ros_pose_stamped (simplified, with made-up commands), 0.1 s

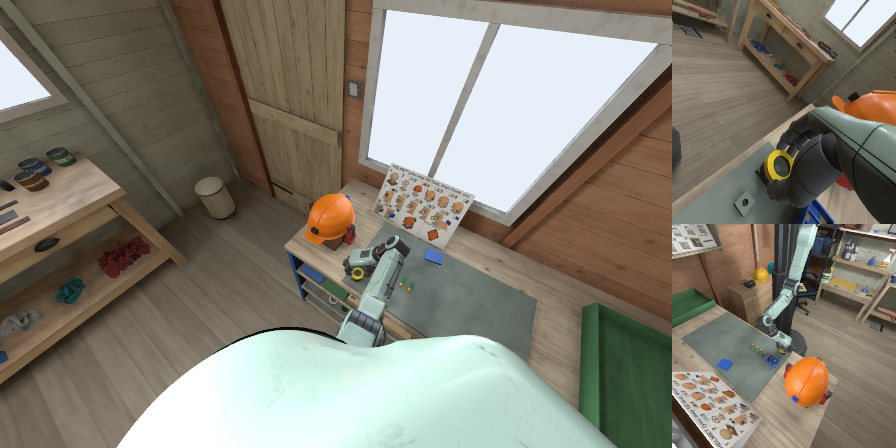R 396 -382 68, 0 1 -100, 79 61 0, 48, tips 19 21 149, 31 87 150, 8 89 150, -14 51 67. Base. Head -36 52. Camera 91 -45 978, 50 -36 -78, -59 -81 0
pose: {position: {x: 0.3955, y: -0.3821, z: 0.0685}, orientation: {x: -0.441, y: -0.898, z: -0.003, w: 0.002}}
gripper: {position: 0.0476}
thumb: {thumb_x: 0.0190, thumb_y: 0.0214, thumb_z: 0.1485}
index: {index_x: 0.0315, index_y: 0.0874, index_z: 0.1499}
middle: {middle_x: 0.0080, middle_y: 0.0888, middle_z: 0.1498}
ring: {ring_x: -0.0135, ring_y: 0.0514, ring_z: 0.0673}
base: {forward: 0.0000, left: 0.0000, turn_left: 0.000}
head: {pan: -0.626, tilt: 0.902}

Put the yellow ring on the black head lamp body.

pose: {position: {x: 0.3953, y: -0.3820, z: 0.0665}, orientation: {x: -0.441, y: -0.897, z: -0.005, w: 0.007}}
gripper: {position: 0.0327}
thumb: {thumb_x: 0.0204, thumb_y: 0.0336, thumb_z: 0.1470}
index: {index_x: 0.0297, index_y: 0.0810, index_z: 0.1487}
middle: {middle_x: 0.0080, middle_y: 0.0833, middle_z: 0.1484}
ring: {ring_x: -0.0135, ring_y: 0.0505, ring_z: 0.0678}
head: {pan: -0.623, tilt: 0.902}
